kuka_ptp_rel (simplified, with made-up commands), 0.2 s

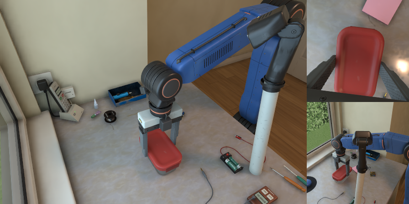R joints -95 3 102 0 75 97, 223 486 812, 0 -1 -100, -4 -100 1, 98. Camera -206 752 1418, 68 -38 -63, -48 -88 1

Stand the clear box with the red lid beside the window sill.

PTP_REL {A1 -0.15, A2 -0.34, A3 -0.78, A4 -0.23, A5 0.72, A6 0.21}
GRIP(94.0)
